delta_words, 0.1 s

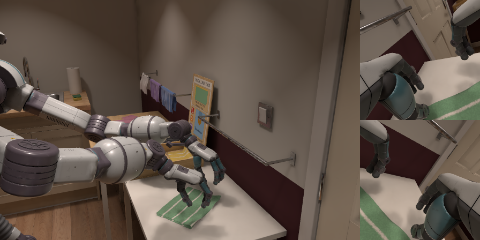R 52 644 984, 23 97 -1, 94 -23 -25, 36, tips 21 30 153, 30 86 155, 6 87 154. L 118 641 1139, 18 97 -17, -83 24 50, 36, tips 21 -30 154, 30 -86 154, 6 -87 154. Base. Camera 1543, 0 31 95, 100 1 0

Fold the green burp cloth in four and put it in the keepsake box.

R right 2 up 6 away 3 tipaway 1 ccw 9 tipleft 2 open 1t499499501i500501499m500500500 L left 22 up 6 away 8 ccw 8 tipleft 2 close 1t500500500i500500500m500500500 B500500500
